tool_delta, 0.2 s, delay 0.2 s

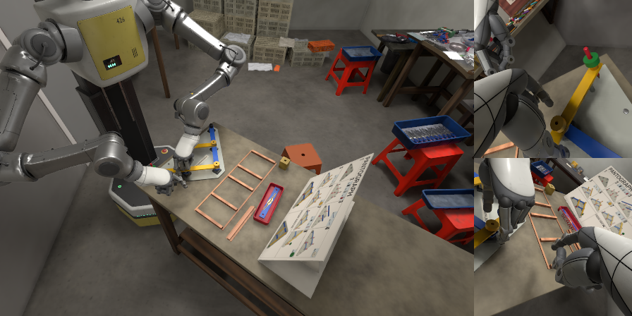R -231 714 467, 0 100 0, 99 0 16, 0, tips 27 86 101, 31 119 131, 6 44 70, -11 41 63. L -190 758 620, 0 100 0, 37 0 93, 46, tips 12 -8 134, 16 -93 136, 7 -47 80, -11 -44 71. Base. Camera 822, 2 75 66, 100 -3 0

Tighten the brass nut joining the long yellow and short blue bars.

R500500500500500500501t500500500i500500500m501500499r500500501 L489525451500500495499t500500500i500500500m500501500r500500500 B500500500
